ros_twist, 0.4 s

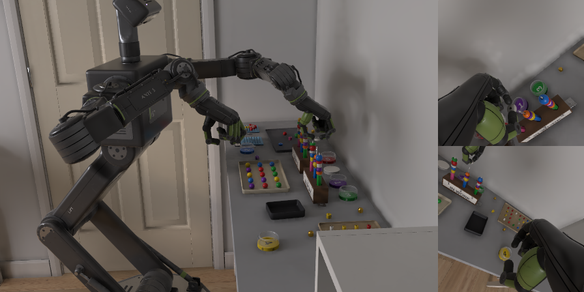R 390 -286 238, 0 1 -100, 99 16 0, 13, tips 17 27 106, 18 67 107, 7 44 74, -10 40 66, -21 39 60. L 610 -10 170, 0 1 -100, -98 -18 0, 5, tips 18 -32 106, 18 -60 108, 7 -43 71, -10 -40 64, -22 -40 58. Base. Camera 673 -1431 660, -24 91 -34, 97 24 -4

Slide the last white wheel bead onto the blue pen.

right_twist: {linear: {x: 0.000, y: 0.000, z: 0.000}, angular: {x: 0.00, y: 0.00, z: 0.00}}
right_gripper: {position: 0.013}
right_thumb: {thumb_x: 0.000, thumb_y: 0.000, thumb_z: 0.000}
right_index: {index_x: 0.000, index_y: 0.000, index_z: 0.000}
right_middle: {middle_x: 0.000, middle_y: 0.000, middle_z: 0.000}
right_ring: {ring_x: 0.000, ring_y: 0.000, ring_z: 0.000}
right_little: {little_x: 0.000, little_y: 0.000, little_z: 0.000}
left_twist: {linear: {x: 0.000, y: -0.004, z: -0.025}, angular: {x: 0.00, y: 0.00, z: 0.00}}
left_gripper: {position: 0.004}
left_thumb: {thumb_x: 0.000, thumb_y: 0.000, thumb_z: 0.000}
left_index: {index_x: 0.000, index_y: 0.000, index_z: 0.000}
left_middle: {middle_x: 0.000, middle_y: 0.000, middle_z: 0.000}
left_ring: {ring_x: 0.000, ring_y: 0.000, ring_z: 0.000}
left_little: {little_x: 0.000, little_y: 0.000, little_z: 0.000}
cmd_vel: {linear: {x: 0.000, y: 0.000}, angular: {z: 0.000}}
